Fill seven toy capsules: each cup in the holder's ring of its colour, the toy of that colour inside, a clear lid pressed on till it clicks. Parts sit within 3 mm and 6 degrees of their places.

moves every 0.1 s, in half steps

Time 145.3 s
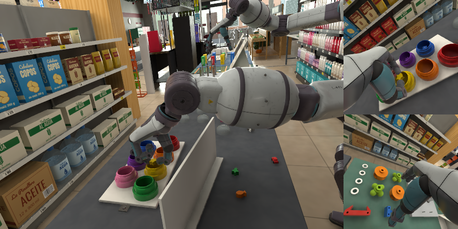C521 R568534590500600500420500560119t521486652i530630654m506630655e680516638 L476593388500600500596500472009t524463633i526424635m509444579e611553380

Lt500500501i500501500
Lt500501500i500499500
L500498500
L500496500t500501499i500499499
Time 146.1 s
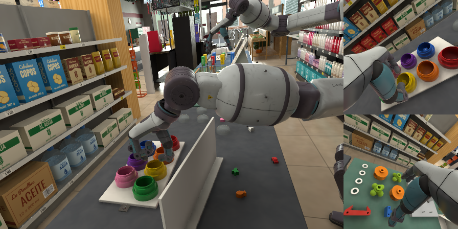C521 R568534590500600500420500560119t521486652i530630654m506630655e680516638 L476589388500600500596500472022t524472633i525415635m509445583e611552380

L504444500500498500500t500505501m500502509
L515424498500492500500t500501501m500500507
L527408498500484500500t500498500m500499505
L545404495500474500500
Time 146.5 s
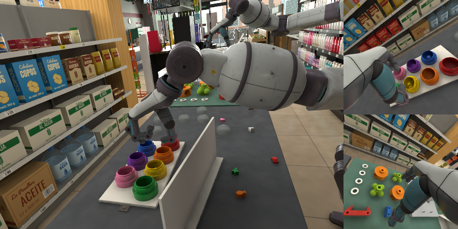C521 R568534590500600500420500560119t521486652i530630654m506630655e680516638 L479573388500600500598500479026t524474634i525409635m509446592e612548376

L561412494499468498500
L570434494501462497500
L570450494501460497500
L572466493501460497500
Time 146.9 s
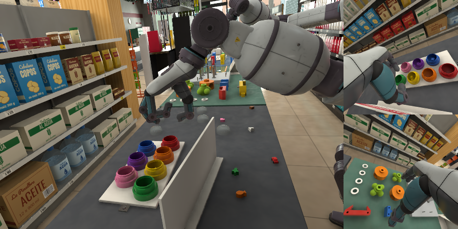C521 R569534590500600500420500560119t521486652i530630654m506630655e680517638 L493559387500600500600500506026t524474633i525409635m509445592e621551370

L572474493499460498500
L572482493499460498500
L572488493501460497500
L572492493500460496500
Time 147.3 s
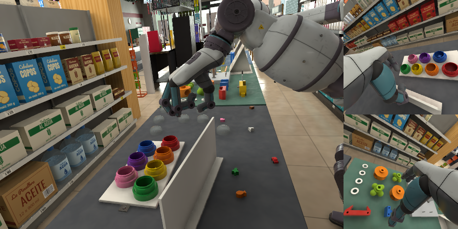C521 R568534590500600500420500560119t521486652i530630654m506630655e680516638 L508555385499600501594501533026t524474633i525409635m509445592e628558370

L570500494500458496500
L570508494500458496500
L572518493500460496500
L572534493498460497500
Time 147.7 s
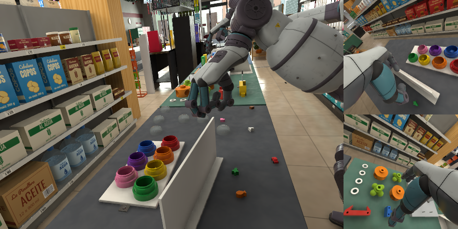C521 R568534590500600500420500560119t521486652i530630654m506630655e680516638 L522557384500600500581500558026t524474633i525409635m509445592e635565371

L570550494499460498500
L564576495501464497500
L557594495500468496500
L542608497500476496500
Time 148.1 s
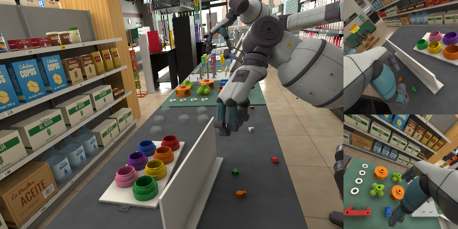C521 R568534590500600500420500560119t521486652i530630654m506630655e680516638 L535572382500600500564500576026t524474633i525409635m509445592e645576374

L529608497499484498500
L516596500499490498500e546534515
L509578499e535522508
L503556501
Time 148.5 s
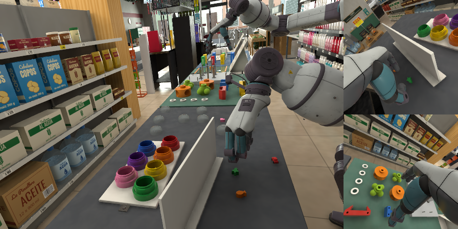C521 R568534590500600500420500560119t521486652i530630654m506630655e680516638 L538590382501600500560500580026t524474633i525409635m509445592e655583377

L500536500
L500518500
hold
hold
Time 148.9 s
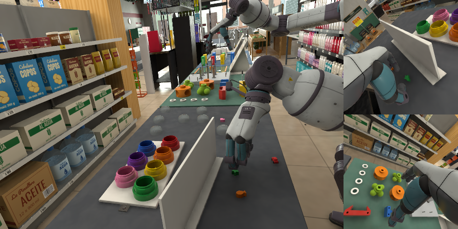C521 R568534590500600500420500560119t521486652i530630654m506630655e680517638 L538594382501600500560500580026t524474633i525409635m509445592e657585378

hold
L490518499500490500500t500496500i500504500
L481536499500482500500t500495500i500505500
L481546499500484500500i500505500
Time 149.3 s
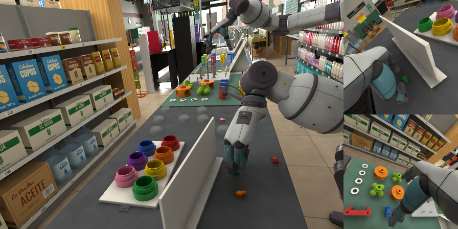C521 R569534590500600500420500560119t521486652i530630654m506630655e680517638 L536598382501600500553499585021t524470633i525413635m509445592e655586380

L488542500t500497500i501505500
L496530500i501505500
L500518500t500498500i501505500
Lt499498500i500505500
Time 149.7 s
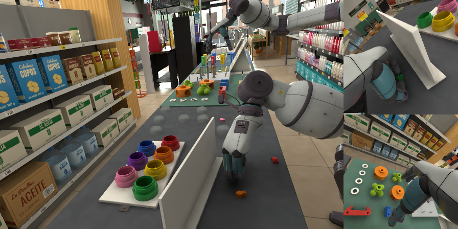C521 R568534590500600500420500560119t521486652i530630654m506630655e680517638 L535604382501600500552500585015t524467633i526419635m509445592e655588382

Lt500497500i500505500
Lt500497500i500505500
Lt500496500i500505500
Li501505501
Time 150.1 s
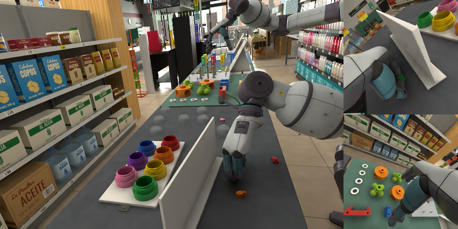C521 R568534590500600500420500560119t521486652i530630654m506630655e680517638 L535604382501600500552500585008t524464633i527425635m509445592e655588382

Lt500496500i501504501
L501494502i501505501
L501486502t500496500i500505500
L498470501t500495500i500506500
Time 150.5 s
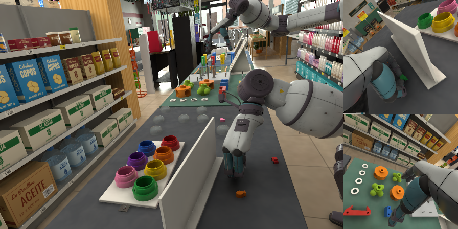C521 R568534590500600500420500560119t521486652i530630654m506630655e680517638 L535602382501600500552500585003t524461634i527430636m509445592e655587382

L498456501t500498499i500502499e486484487
L500450500t501497498i501502498m500500496
L502456499i501502497
L499474498t501494498i501505498m500500496
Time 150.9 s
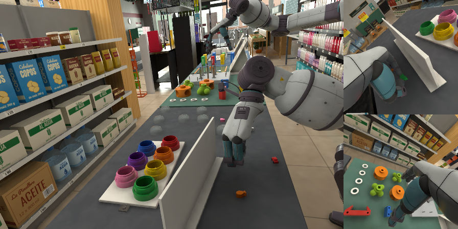C521 R568534590500600500420500560119t521486652i530630654m506630655e680517638 L535593382500600500552500585002t524460633i528430636m509445589e652585380

L500490500m500500496
Lm500500496
L500500500t500495498i501506498m500500496
Lm500500496
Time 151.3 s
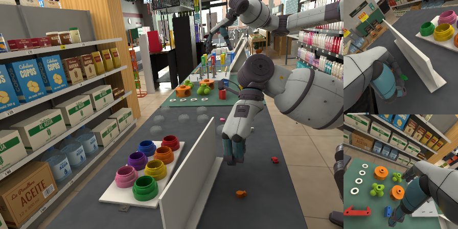C521 R568534590500600500420500560119t521486652i530630654m506630655e680517638 L535592382501600500552500585001t524460634i528431636m509445584e651584380

L499494498m500500496
L501484495t501494498i501505497m500500496
L500464488m500499497
L501444481500502500500
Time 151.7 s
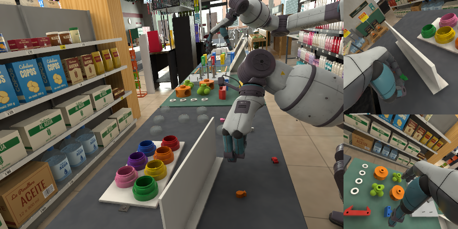C521 R568534590500600500420500560119t521486652i530630654m506630655e680517638 L535588380501600500552500585002t524460634i528431636m509444580e650583379

L498422476500504500500
L490406471500506500500i501506497m500500499e467456471
L476398467500512500500
L462400466499518498500t501493497
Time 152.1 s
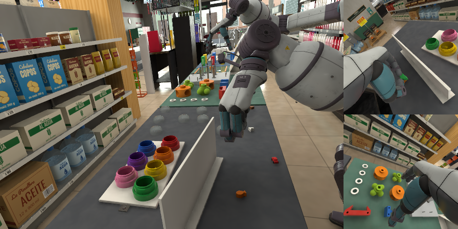C521 R568534590500600500420500560119t521486652i530630654m506630655e680517638 L532569374500600500558500582002t524460634i528431636m509444579e644575374

L446414467499526498500
L427432466500532500500
L416454467501536502500
L411474470499538503500i501507497
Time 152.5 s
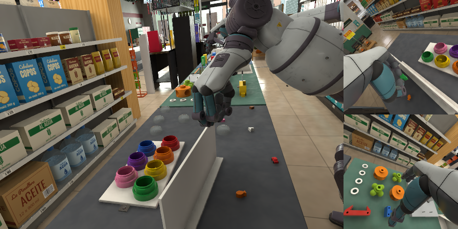C521 R568534590500600500420500560119t521486652i530630654m506630655e680517638 L517556368502600500575499567002t524460634i528431636m509444579e633563370

L409494474499538503500
L408508477499538503500
L407520480500538504500
L408526481500540504500
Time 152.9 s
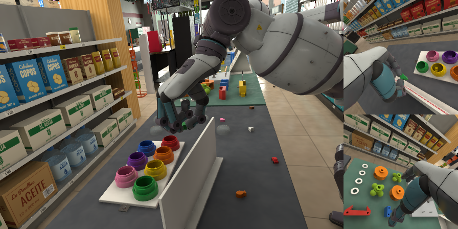C521 R568534590500600500420500560119t521486652i530630654m506630655e680517638 L498558363502600499590499544002t524460634i528431636m509444579e625554369

L406538485502540503500
L406548490500538504500
L409564495500536504500
L418578501500532504500
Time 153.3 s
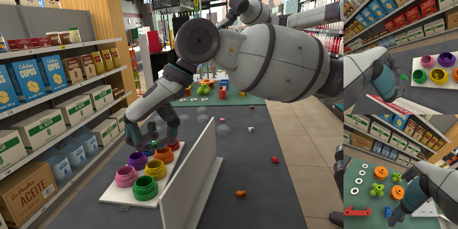C521 R568534590500600500420500560119t521486652i530630654m506630655e680517638 L480568361502600499598498519002t524460634i528431636m509444579e615544371

L431588508500526504500
L446594515500520504500
L463588519500512504500
L477578520499506503500
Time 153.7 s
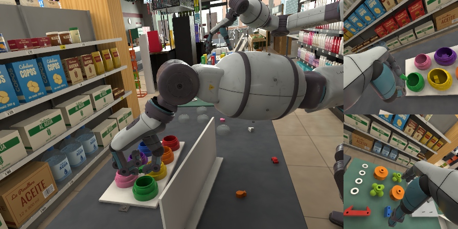C521 R568534590500600500420500560119t521486652i530630654m506630655e680517638 L470585364501600499600499507002t524460634i528431636m509444579e608544377

L489562518499504503500
L495544515
L499524510
L500512504
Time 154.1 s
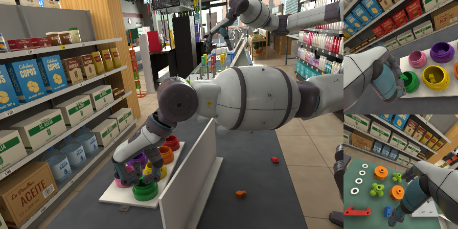C521 R568534590500600500420500560119t521486652i530630654m506630655e680517638 L469592366500600499600500506002t524460634i528431636m509444579e607547380

hold
hold
hold
L498500501502500499500t500496498i500503498
Lt499500500i500501500
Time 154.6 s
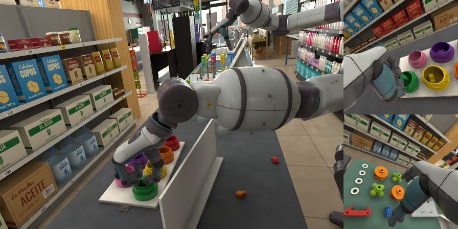C521 R568534590500600500420500560119t521486652i530630654m506630655e680517638 L469592366500600500600500506002t524460634i528431636m509444579e607548380

L500498500t500501500i500499500
hold
L500498500t501501500i500499500
L500494500t500501500i500499500
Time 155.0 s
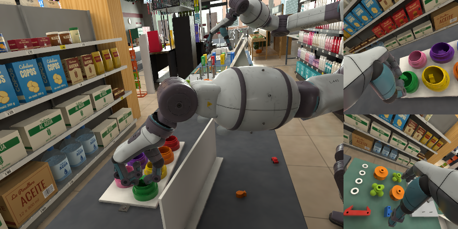C521 R568534590500600500420500560119t521486652i530630654m506630655e680517638 L469592366500600500600500506004t524462634i528430637m509444579e607547381

L500486500t501505500i500495499m500500501
L500476500t500508499i498488498m500501506
L502460499t500509499i498487499m500502509
L504444500t500509500i498488500m500502509
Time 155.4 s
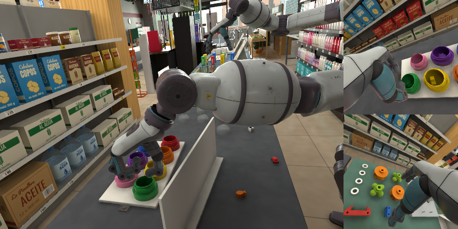C521 R568534590500600500420500560119t521486652i530630654m506630655e680517638 L469586366500600500600500506018t524470633i526418635m509446586e607546380

L515422498500498500500t500510503i499490500m500500507
L529408495t500506502i499493500m500499505
L551402492500496500500t500502500m500499504
L568410490502494499500t500499498
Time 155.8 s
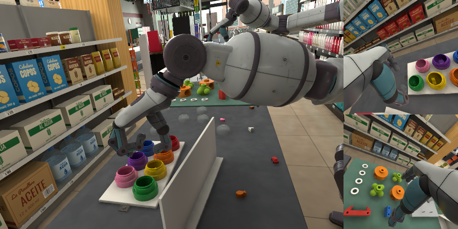C521 R568534590500600500420500560119t521486652i530630654m506630655e680517638 L477568365500600499600500508029t524477635i525409635m509446592e611542374

L588424488501494497500t500498498
L600440486501492497500
L611460484501492497500
L615474482501490497500
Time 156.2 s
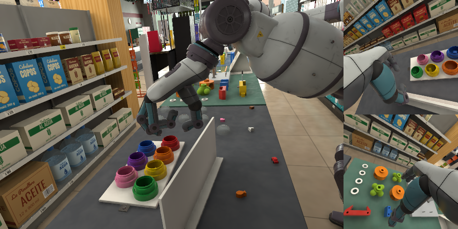C521 R568534590500600500420500560119t521486652i530630654m506630655e680517638 L497556362499600500599501513027t524475633i525409635m509445593e623550368

L617490483500490496500
L617506483500490496500
L613532483501492495500
L604556484502492496500
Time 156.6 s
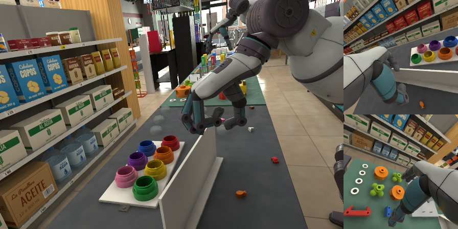C521 R568534590500600500420500560119t521486652i530630654m506630655e680517638 L520559359499600500598501520027t524475633i525409635m509445593e639564368

L584582486500494496500
L564598491500496496500
L543608494501496497500e567552519
L528608496
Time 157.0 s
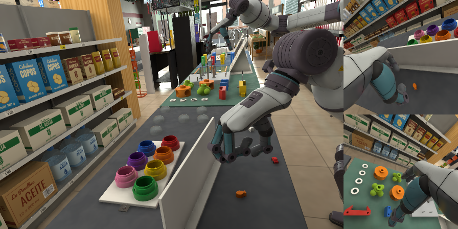C521 R568534590500600500420500560119t521486652i530630654m506630655e680517638 L532578357500600500597500524027t524475633i525409635m509445593e654577372

L517594497
L509576499
L504554500
L503536501
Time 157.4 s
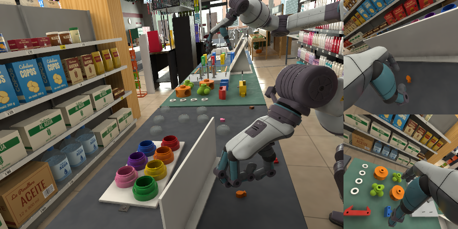C521 R568534590500600500420500560119t521486652i530630654m506630655e680517638 L534592357500600500597499524027t524475633i525409635m509445593e661583375

L500518500
hold
hold
hold
L491518508500516500500t500496500i500504500
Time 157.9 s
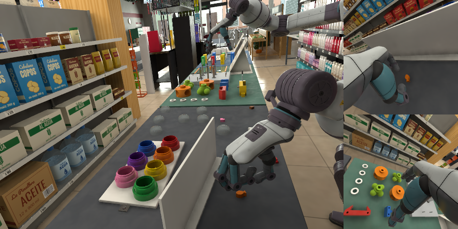C521 R568534590500600500420500560119t521486652i530630654m506630655e680517638 L534594357500600500597499524027t524475633i525409635m509445593e662584376

L482536513500530500500t500495500i501505500
L484546512500524500500i501505500
L490542506500512500500t500497500i501505500
L498532504t500498500i500505500
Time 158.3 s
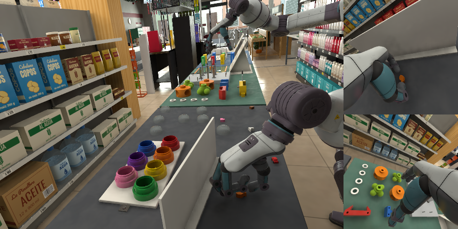C521 R568534590500600500420500560119t521486652i530630654m506630655e680517638 L531602359501600500600499509020t524470633i526415635m509445593e662584376

L498516501t500498500i500505500
L500506500t500497500i501505500
Lt500497500i501505500
Lt500496500i501505500
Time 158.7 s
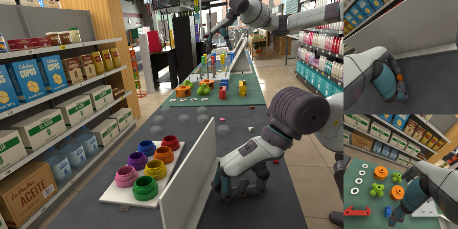C521 R568534590500600500420500560119t521486652i530630654m506630655e680517638 L531604359501600500600499508013t524467633i526421635m509445593e662584376

L500502500t500496500i500505500
Lt500501500i499500500
Lt500499499i500502499m500500499
L500496500t500497498i501503498m500501496
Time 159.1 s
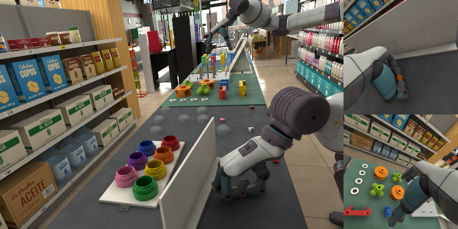C521 R568534590500600500420500560119t521486652i530630654m506630655e680517638 L531604359501600500600499508012t524466634i526423635m509445593e662585376

L500486500t500495498i501504498
L500468500t500495498i501506498m500500496
L500456500m500500496
L500450500m500500496
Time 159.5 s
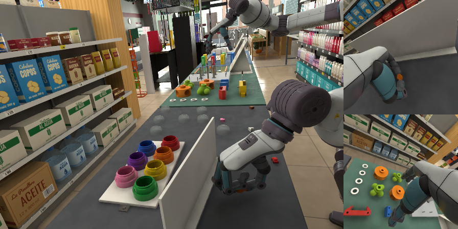C521 R568534590500600500420500560119t521486652i530630654m506630655e680517638 L531598359501600500600499508009t524464633i527424635m509446588e661583375

L500456500m500500496
L500472500t500496499m500500496
hold
Lm500500496
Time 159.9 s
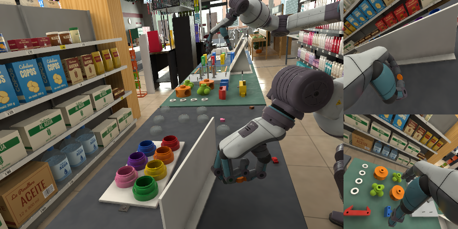C521 R568534590500600500420500560119t521486652i530630654m506630655e680517638 L531592359501600500600499508009t524464633i527424635m509446583e660581373

hold
hold
L500488500m500498498
L498472501498500501500
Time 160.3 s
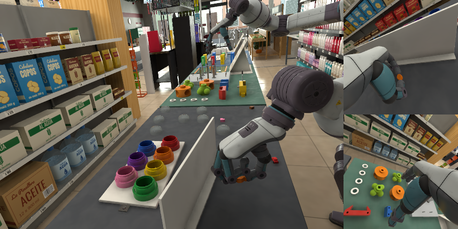C521 R568534590500600500420500560119t521486652i530630654m506630655e680517638 L531592359501600500600499508009t524464633i527424635m509445580e659581373

L497446502
L496426505
L488406511
L480398521
